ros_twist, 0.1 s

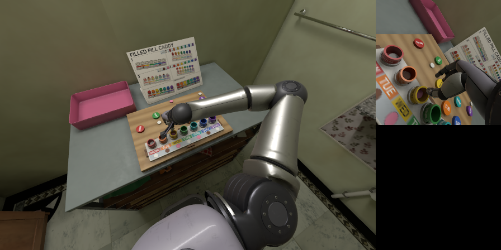R 457 -101 101, 2 1 -100, 98 22 2, 20, tips 12 16 104, 13 61 105, 6 37 61, -8 34 54. Base. Head -26 55. Camera 115 -34 591, 51 -25 -82, -44 -90 0

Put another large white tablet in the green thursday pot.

twist: {linear: {x: 0.117, y: 0.035, z: -0.016}, angular: {x: -0.02, y: 0.01, z: 0.57}}
gripper: {position: 0.024}
thumb: {thumb_x: 0.000, thumb_y: 0.000, thumb_z: 0.000}
index: {index_x: 0.000, index_y: 0.000, index_z: 0.000}
middle: {middle_x: 0.000, middle_y: 0.000, middle_z: 0.011}
ring: {ring_x: 0.000, ring_y: 0.000, ring_z: 0.000}
cmd_vel: {linear: {x: 0.000, y: 0.000}, angular: {z: 0.00}}
head: {pan: 0.00, tilt: 0.00}
